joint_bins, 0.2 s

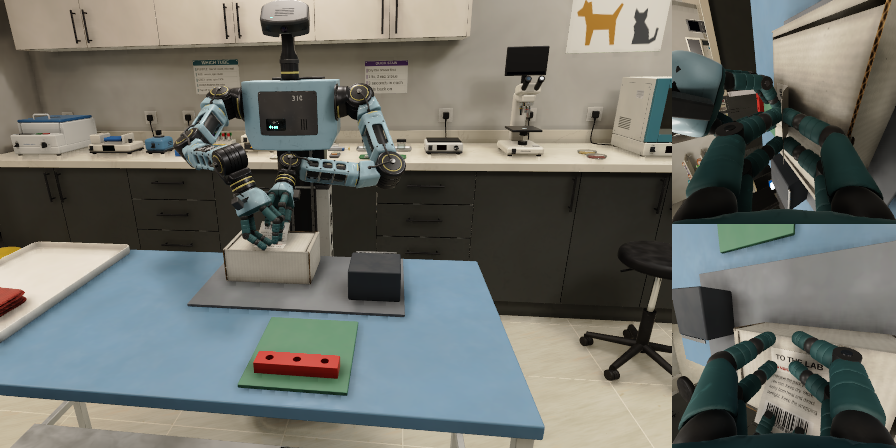R joints 64 7 -62 59 68 -70 133, 600 44 118, 17 44 -88, 2 -90 -44, 16, tips 19 -16 131, 19 16 131, -19 13 130, -19 -16 131. L joints 40 26 -74 114 -13 -83 76, 518 37 131, 87 -2 -50, -50 1 -87, 0, tips 18 4 130, 19 -8 131, -19 -6 131, -19 5 130. Torso joints 741. Base. Camera 1592 322 514, -94 -11 -33, -11 99 -2

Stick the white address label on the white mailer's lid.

128 127 128 127 128 128 128 37 128 128 128 128 128 128 128 128 128 128 128 128 128 128 128 128 128 128 128 0 128 128 128 128 128 128 128 128 128 128 128 128 128 128 128 128
